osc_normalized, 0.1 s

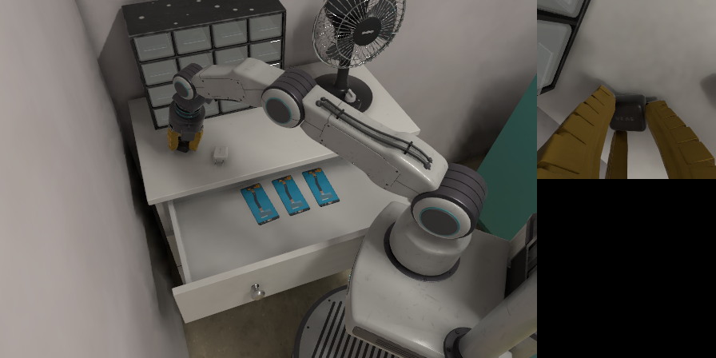R 716 -88 184, 30 -4 -95, -95 -12 -29, 38. Camera 168 519 959, 28 -58 -76, -90 -43 1

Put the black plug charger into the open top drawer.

[-0.079, 0.036, 0.073, -0.014, -0.002, 0.021, 0.53]
